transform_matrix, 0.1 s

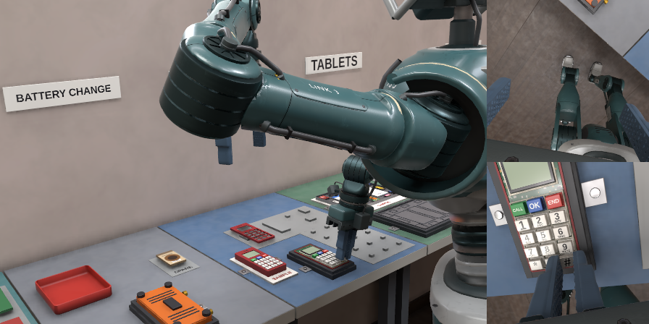R 277 -197 861, 14 11 -98, -43 -89 -16, 13. L 327 202 1211, -1 -1 -100, 0 -100 1, 110. Base. Camera -45 920 1401, 45 -86 -26, -89 -45 -4
right matrix: 0.893 -0.430 0.135 0.277 -0.445 -0.888 0.113 -0.197 0.072 -0.161 -0.984 0.861; gripper: 0.013
left matrix: 1.000 -0.001 -0.006 0.327 -0.001 -1.000 -0.005 0.202 -0.006 0.005 -1.000 1.211; gripper: 0.110
base: 0.000 0.000 0.000

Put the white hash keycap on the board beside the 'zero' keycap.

right matrix: 0.893 -0.430 0.136 0.275 -0.445 -0.888 0.112 -0.198 0.072 -0.161 -0.984 0.859; gripper: 0.010
